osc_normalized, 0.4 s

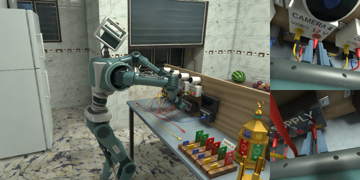R 633 -176 76, 80 6 -60, -6 -98 -18, 11. L 638 -58 221, 79 -14 -60, -5 -99 16, 11. Base. Camera -339 -1305 663, 39 87 -29, 91 -41 0

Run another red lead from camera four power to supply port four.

[0.100, -0.022, 0.020, -0.005, -0.024, 0.014, 1.00, 0.100, 0.009, 0.012, -0.001, -0.011, -0.001, 1.00, -0.002, 0.000, 0.000]
